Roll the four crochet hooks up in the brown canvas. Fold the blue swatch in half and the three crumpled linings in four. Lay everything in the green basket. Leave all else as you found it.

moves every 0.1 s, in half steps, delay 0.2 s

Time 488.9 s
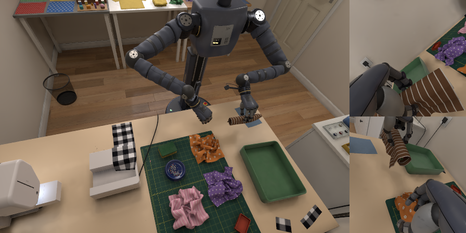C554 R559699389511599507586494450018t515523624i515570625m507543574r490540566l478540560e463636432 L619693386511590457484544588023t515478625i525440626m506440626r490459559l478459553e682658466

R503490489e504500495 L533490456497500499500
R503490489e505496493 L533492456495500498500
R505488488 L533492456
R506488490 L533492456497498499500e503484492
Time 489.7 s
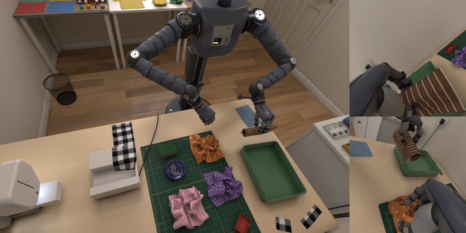C554 R561695384511599507586494450018t515523624i515570625m507543574r490540566l478540560e465636429 L633690366513587453484548586024t515478625i525440626m506440626r490459559l478459553e684652463

R505488488 L530496453
R505488488 L529498451497498499500
R503488489 L528498449e485488481
R503488489 L526502450497500499500e485488481
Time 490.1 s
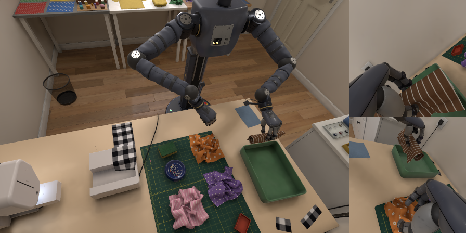C554 R562693382511599507586494450018t515523624i515570625m507543574r490540566l478540560e466635428 L639689357513587452484550585024t515478625i525440626m506440626r490459559l478459553e683651461

R503490489 L527500452
R506490490 L524502451497500499500
R506488490 L526502450
R505488488 L523504450497500499500
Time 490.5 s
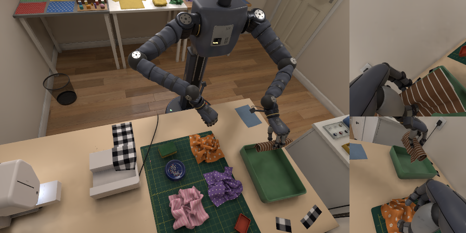C554 R563690379511599507586494450018t515523624i515570625m507543574r490540566l478540560e468635426 L645689344514586450484551584024t515478625i525440626m506440626r490459559l478459553e678649456

R503490489 L523504450
R503490489 L520504456
R503490492 L516504465497500499500
R502492495 L511504474
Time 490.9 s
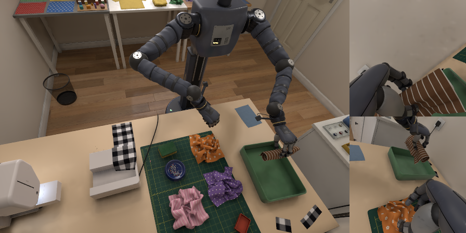C554 R564688377511599507586494450018t515523624i515570625m507543574r490540566l478540560e469635425 L650691333514585449484552584024t515478625i525440626m506440626r490459559l478459553e671648451

L507502483
R502498499 L504498491
hold
hold
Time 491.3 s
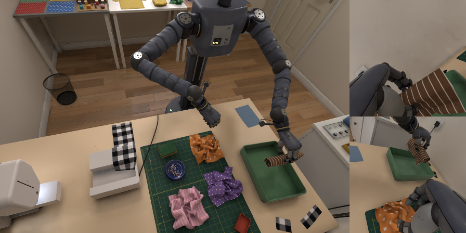C554 R564687375511599507586494450018t515523624i515570625m507543574r490540566l478540560e470634424 L652691328514585449484553583024t515478625i525440626m506440626r490459559l478459553e667648448

hold
R500504500 L501504502
R500518500e500516500 L501516502e504510498
R501534502e500534500 L500534500e504528498
R500546500e498546501 L500548500e500544500
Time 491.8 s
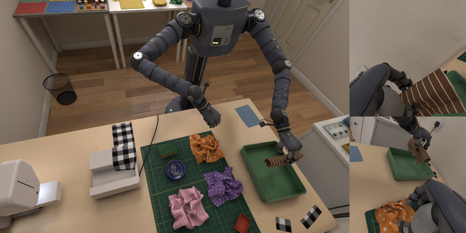C554 R564687375511599507586494450018t515523624i515570625m507543574r490540566l478540560e470636424 L652692328514585448484553583024t515478625i525440626m506440626r490459559l478459553e667649448

R500552500e500546500 L499552498e496548500
R500552500e500546500 L500550500e496548500
R500544500e500544500 L501544502e500544500
R498534501e498540501 L499534503e504538500
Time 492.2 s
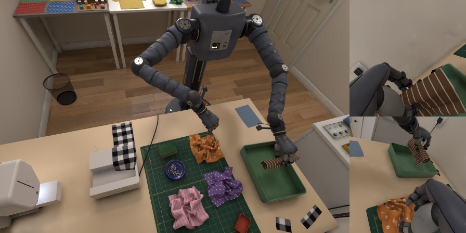C554 R564698375511599507586494450018t515523624i515570625m507543574r490540566l478540560e470646424 L652703328514585449484553583024t515478625i525440626m506440626r490459559l478459553e666659448

R501520502e498530501 L500520500e507528501
hold
R500500500
hold
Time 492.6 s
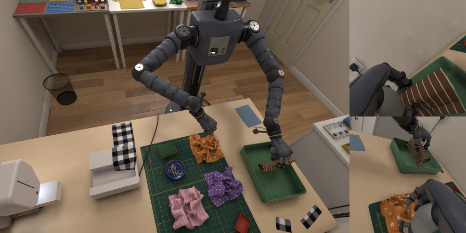C554 R565704375511599507586494450018t515523624i515570625m507543574r490540566l478540560e470652424 L652709328514585448484553583024t515478625i525440626m506440626r490459559l478459553e667665448

hold
hold
hold
hold
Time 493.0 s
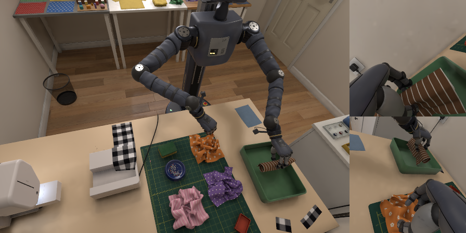C554 R564704375511599507586494450018t515523624i515570625m507543574r490540566l478540560e470652424 L652709328514584448484553583024t515478625i525440626m506440626r490459559l478459553e667665448

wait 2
L498500501
L496502497
L494506497498500501500
L493508495497500499500
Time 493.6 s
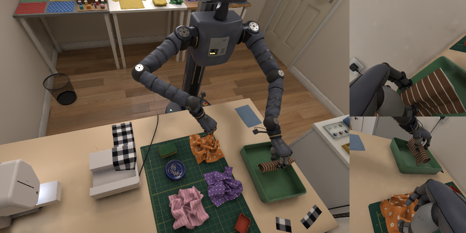C554 R564704375511599507586494450018t515523624i515570625m507543574r490540566l478540560e470652424 L652709328514585448484553583024t515478625i525440626m506440626r490459559l478459553e667665448

L492512493497500499500
L490514494496500500500
L494518497
L497518499497500499500
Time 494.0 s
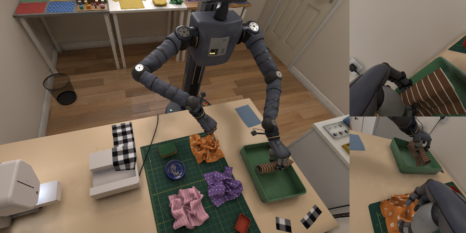C554 R564704375511599507586494450018t515523624i515570625m507543574r490540566l478540560e470652424 L650712326514583447484555582024t515478625i525440626m506440626r490459559l478459553e663667447

L498518501
L499520503
L497518504
L497516506503500501500
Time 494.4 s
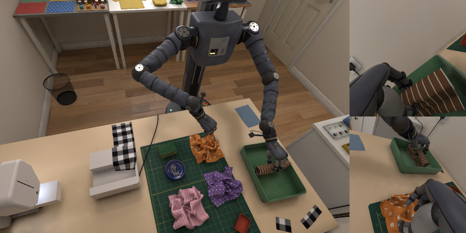C554 R564704375511599507586494450018t515523624i515570625m507543574r490540566l478540560e470652424 L650716326514583446484556581024t515478625i525440626m506440626r490459559l478459553e661669447

L497512511504500500500
L498510514505500502500
L498508517507500501500
L498508517508500503500
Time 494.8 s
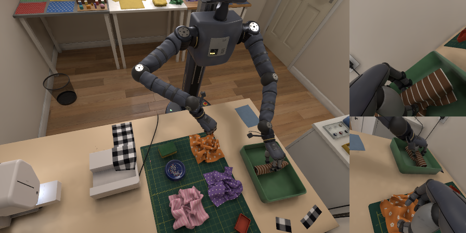C554 R564704375511599507586494450018t515523624i515570625m507543574r490540566l478540560e470652424 L649719328514584448484554583024t515478625i525440626m506440626r490459559l478459553e661671448

L495506516511500503500
L495506516511500503500
L497504515511500503500
L498504513511500503500
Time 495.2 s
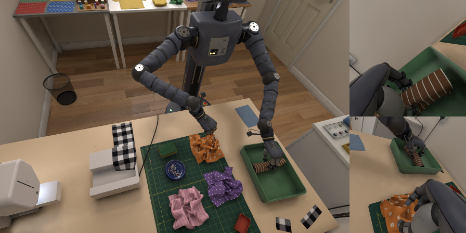C554 R564704375511599507586494450018t515523624i515570625m507543574r490540566l478540560e470652424 L648721332512588454483548586023t515478625i525440626m506440626r490459559l478459553e664670449

L499500507510500502500
L498500505507500501500
hold
hold
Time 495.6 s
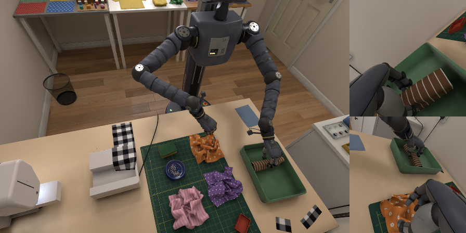C554 R564704375511599507586494450018t515523624i515570625m507543574r490540566l478540560e470652424 L648722334511591460482541589023t515478625i525440626m506440626r490459559l478459553e666668449

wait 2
L501498502501500502500
L499500503503500501500
L498500505505500502500e503488496
L497502508510500502500
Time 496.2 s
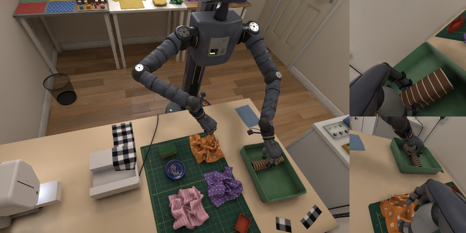C554 R564704375511599507586494450018t515523624i515570625m507543574r490540566l478540560e470652424 L648722335511592461482540590023t515478625i525440626m506440626r490459559l478459553e666668449

L500502509511500503500
L500506509511500503500
L500504509513500502500
L497502508513500502500
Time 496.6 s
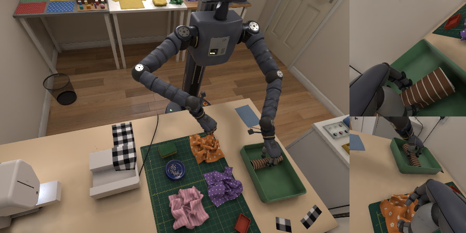C554 R564704375511599507586494450018t515523624i515570625m507543574r490540566l478540560e470652424 L647723336509594468481533592023t515478625i525440626m506440626r490459559l478459553e666666448

L497502508511500503500
L497504508511500503500
L497504508513500504500
L497504508513500504500
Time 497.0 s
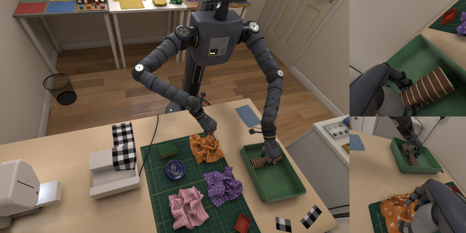C554 R564704375511599507586494450018t515523624i515570625m507543574r490540566l478540560e470652424 L647724338507597476481525595023t515478625i525440626m506440626r490459559l478459553e666664447

L498504510513500502500
L498502510513500502500
L500502509513500504500
L500504509513500504500
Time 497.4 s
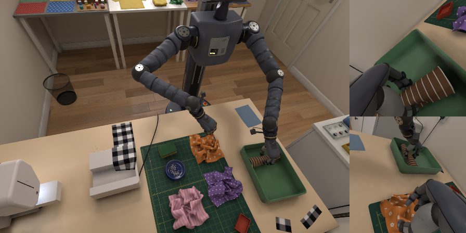C554 R564704375511599507586494450018t515523624i515570625m507543574r490540566l478540560e470652424 L646725341504599486480515597023t515478625i525440626m506440626r490459559l478459553e665663446

L497506508513500502500
L497506508513500502500
L497506508511500503500
L497506508508500503500
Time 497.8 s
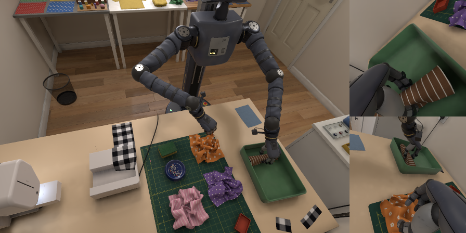C554 R564704375511599507586494450018t515523624i515570625m507543574r490540566l478540560e470652424 L646726343502600495480505598023t515478625i525439626m506439626r490459559l478459553e663662445

L499506507505500502500
hold
L501506502502500499500t501488498
hold
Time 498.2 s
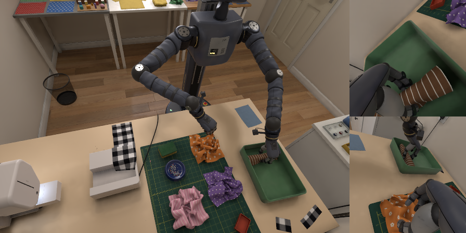C554 R564704375511599507586494450018t515523624i515570625m507543574r490540566l478540560e470652424 L646726344500600499480501598023t515478625i525439626m506439626r490459559l478459553e662661444

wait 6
L501502502t501489498m500505498
L502500499t500493499i499500499m500499499r500500501l501500501
L502500499t500501499i499490499m500490499r500500503l500500503
Lt500506499i499484499m500484499r500500504l500502505
Lt500508500i499485499m500485499r500500504
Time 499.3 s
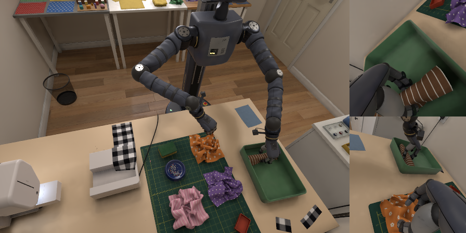C554 R564704375511599507586494450018t515523624i515570625m507543574r490540566l478540560e470652424 L646726344501600500480500598024t515477625i525438626m506438626r490459560l479459554e661661444

Lt500506500i500491500m500492500l501501503
Li500497500r500500502
L500498500
L500494500r500501501
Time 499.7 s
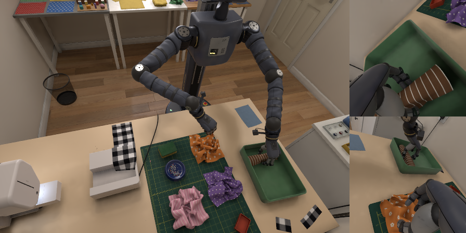C554 R564704375511599507586494450018t515523624i515570625m507543574r490540566l478540560e470652424 L646726344501600500480501598046t515484624i524422625m506422625r490459564l479461559e662661444

L500488500
L500482500r500501501e508486498
L500476500
L500468500
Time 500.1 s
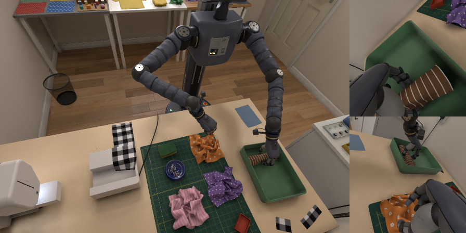C554 R564704375511599507586494450018t515523624i515570625m507543574r490540566l478540560e470652424 L646724344501600500480501598047t515484624i524422625m506423625r490459565l479461559e662660444

L501466502
L500462504496500500500
L501462506492500497500
L502464512492500497500
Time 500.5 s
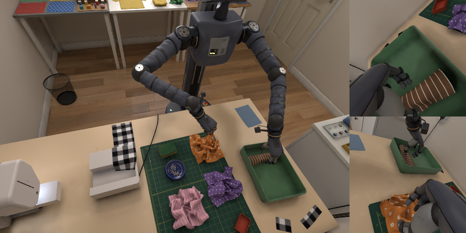C554 R564704375511599507586494450018t515523624i515570625m507543574r490540566l478540560e470652424 L646718344501600499480501598047t515484624i524422625m506423625r490460566l479461559e666657445

L501468515492500497500
L501472515493500499500
L502476512495500498500
L503482510496500500500
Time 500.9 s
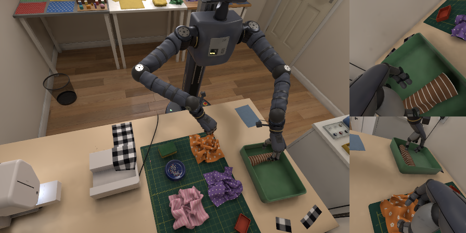C554 R564704375511599507586494450018t515523624i515570625m507543574r490540566l478540560e470652424 L646710346503600492480508598047t515484624i524422625m506423625r490460566l479461559e673655448

L499488507497500499500
L500496504
hold
L500500500
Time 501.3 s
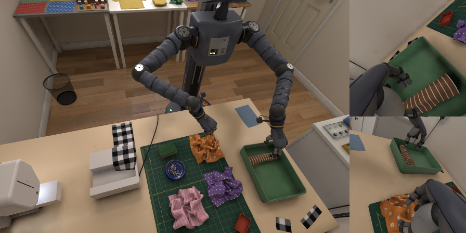C554 R564704375511599507586494450018t515523624i515570625m507543574r490540566l478540560e470652424 L646707348503599489480511597047t515484624i524422625m506423625r490460566l479461559e676654449

hold
L501498502t500496500i500504500m500504500
L500496509t500495500i500505500m500505500e509492504
L501492515498500501500i500505500m500505500
L502486526498498501500t500499500i500501500m500501500
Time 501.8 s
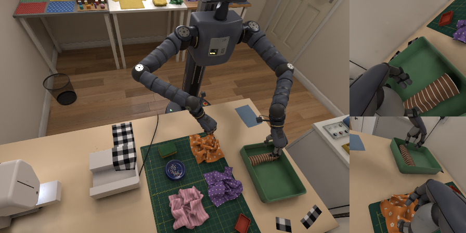C554 R564704375511599507586494450018t515523624i515570625m507543574r490540566l478540560e470652424 L646706349503599490480511597041t515482624i524425625m506426625r490460566l479461559e676654450

L502482538t500496500i500502500m500502500r500500499
L501478549497496499500t500498500m500501500r499500500
L502476555497496499500m500502500
L503480562498496501500t501496499i500503499m500503499r500500498l500500498
